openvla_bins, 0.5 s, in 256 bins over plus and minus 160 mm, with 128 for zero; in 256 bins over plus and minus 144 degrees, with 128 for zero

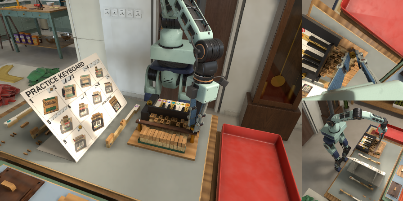R 165 88 723, -3 85 52, 49 47 -74, 23. Base. Camera 579, 0 -84 -54

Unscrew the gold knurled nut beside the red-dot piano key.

136 101 137 128 132 130 21 128 128 128
